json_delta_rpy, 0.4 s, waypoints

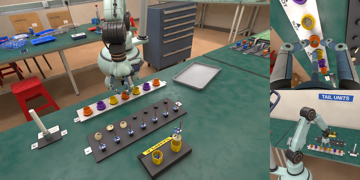R 342 -213 57, 1 0 -100, 67 -74 0, 33, tips 0 -25 147, 21 12 147, -21 12 147. Base. Camera 853 -441 439, -72 40 -57, 54 84 -9

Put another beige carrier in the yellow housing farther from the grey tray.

{"arm": {"position": {"x": 94.7, "y": -59.8, "z": 20.3}, "rotation": {"roll": -0.1, "pitch": 0.1, "yaw": -23.4}, "grip": 0.24, "thumb": {"thumb_x": 0.0, "thumb_y": 0.6, "thumb_z": 0.0}, "index": {"index_x": 0.2, "index_y": 0.0, "index_z": 0.0}, "middle": {"middle_x": -0.1, "middle_y": 0.2, "middle_z": 0.0}}, "base": {"forward": 0.1, "left": 0.0, "turn_left": 0.0}}
